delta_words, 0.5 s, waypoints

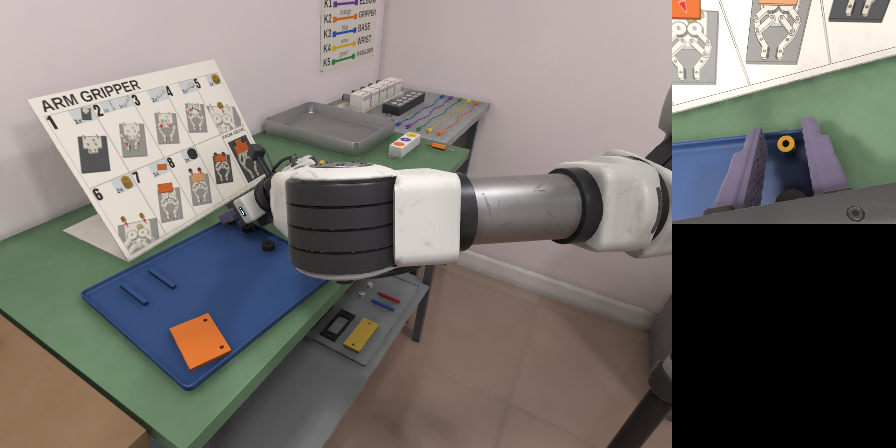R -195 439 725, -69 58 43, 52 0 85, 29. Base. Camera 467, 2 53 85, 100 -4 0

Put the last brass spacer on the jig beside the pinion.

R right 0 tipaway 0 close 28 B500500500
